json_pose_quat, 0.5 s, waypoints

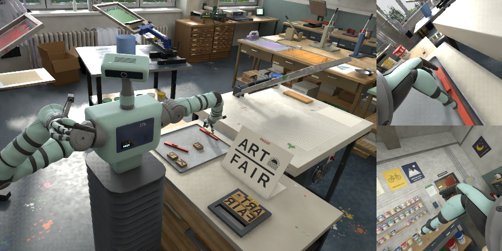R 394 -345 678, 88 48 3, 44 -82 35, 81, tips 13 -10 103, 18 89 104, 3 90 105. L -213 756 44, 1 17 -99, 100 -3 0, 61, tips 13 11 103, 13 -89 104, 5 -37 63. Base. Camera 1043 -560 1083, -65 58 -49, 63 77 9
{"right": {"position": [0.394, -0.345, 0.678], "rotation": [0.051, -0.633, -0.293, -0.715], "gripper": 0.081, "thumb": [0.013, -0.010, 0.103], "index": [0.018, 0.089, 0.104], "middle": [0.003, 0.090, 0.105]}, "left": {"position": [-0.213, 0.756, 0.044], "rotation": [0.056, -0.714, -0.696, -0.061], "gripper": 0.061, "thumb": [0.013, 0.011, 0.103], "index": [0.013, -0.089, 0.104], "middle": [0.005, -0.037, 0.063]}, "base": [0.000, 0.000, 0.000]}

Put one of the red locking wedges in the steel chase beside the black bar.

{"right": {"position": [0.394, -0.346, 0.678], "rotation": [0.052, -0.633, -0.291, -0.716]}, "left": {"position": [-0.215, 0.756, 0.042], "gripper": 0.034, "thumb": [0.013, -0.008, 0.092], "index": [0.013, -0.070, 0.092], "middle": [0.005, -0.036, 0.062]}}
